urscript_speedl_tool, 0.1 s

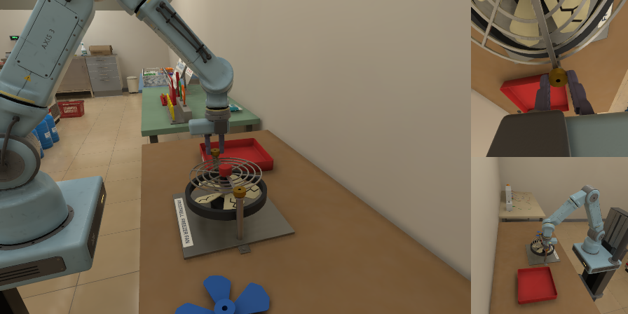R -50 289 692, 0 100 0, -97 0 -23, 25. Base. Camera 429, -1 41 91, 100 2 0

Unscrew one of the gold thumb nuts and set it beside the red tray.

speedl(in_tool([-0.033, 0.003, 0.000, -0.01, 0.00, -2.28]), a=5)
rq_move(198)
set_base([0.000, 0.000, 0.00])
